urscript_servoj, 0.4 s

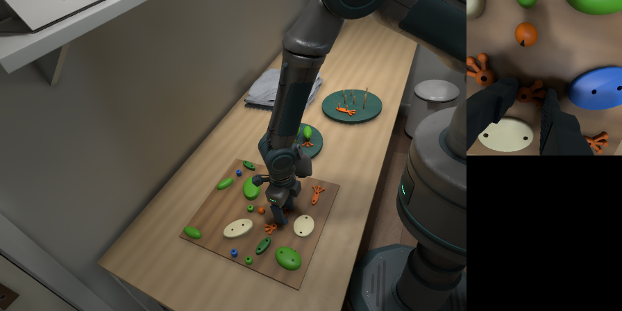R joints -21 48 115 -14 21 -134, 471 148 21, -3 -10 -99, -20 -97 10, 35. Torso joints 268. Base. Camera 302 673 748, 38 -65 -66, -92 -35 -18
servoj([-0.3690, 0.8405, 2.0040, -0.2386, 0.3635, -2.3439])
rq_move(155)
set_torso([0.268])
set_base([0.000, 0.000, 0.0000])

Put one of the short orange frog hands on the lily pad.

servoj([-0.2971, 0.7009, 2.0689, -0.2018, 0.4441, -2.3089])
rq_move(168)
set_base([0.000, 0.000, -0.0002])
